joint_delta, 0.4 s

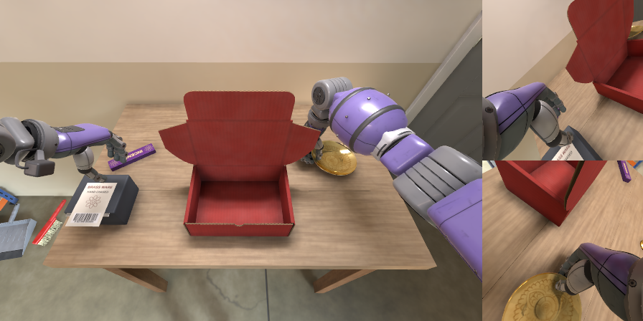R joints 79 22 -52 53 55 -86 -70, 574 -231 25, 0 -54 -84, 0 84 -54, 4, tips 15 40 125, 21 62 126, 4 54 126, -13 57 121. L joints 56 83 -44 127 61 -51 29, 433 282 168, 0 1 -100, -94 34 0, 41, tips 14 -19 124, 21 -75 125, 4 -75 125, -12 -76 122. Torso joints 450. Base. Head 0 52. Camera 154 0 547, 62 0 -79, 0 -100 0

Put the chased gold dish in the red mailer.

R505513505524505480506496t503528486i499481493m501491494r500497499 L500500500501500500501501t500500500i500500500m500500500r500500500 B500500500 E500499
